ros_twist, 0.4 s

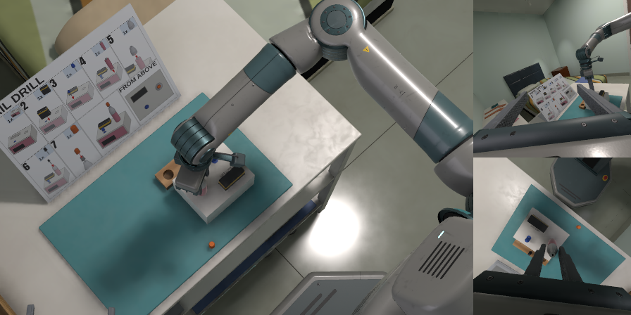R 557 38 158, 0 0 -100, -42 91 0, 34. L 489 414 389, 70 -71 -7, -70 -68 -21, 128. Camera 178 327 1721, 22 -23 -95, -72 -70 1

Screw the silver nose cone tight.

right_twist: {linear: {x: -0.001, y: 0.001, z: -0.001}, angular: {x: -0.02, y: -0.01, z: 0.76}}
right_gripper: {position: 0.034}
left_twist: {linear: {x: 0.000, y: 0.000, z: 0.000}, angular: {x: 0.00, y: 0.00, z: 0.00}}
left_gripper: {position: 0.128}
